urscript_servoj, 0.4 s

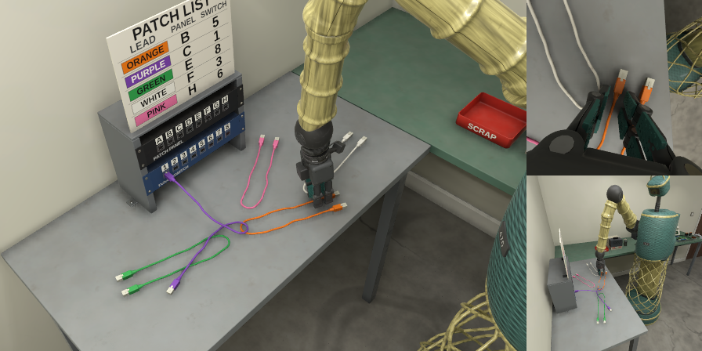R joints 129 -5 -12 126 39 -14 107, 533 -303 23, -11 -6 -99, -51 86 0, 26. Torso joints 718. Base. Camera 496 615 1029, 14 -68 -72, -98 -18 -2
servoj([2.2575, -0.0953, -0.2070, 2.1991, 0.6738, -0.2372, 1.8699])
rq_move(196)
set_torso([0.718])
set_base([0.000, 0.000, 0.0000])

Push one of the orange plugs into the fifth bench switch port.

servoj([2.2547, -0.0894, -0.2046, 2.2015, 0.6744, -0.2288, 1.8665])
rq_move(255)
set_base([0.000, 0.000, -0.0001])
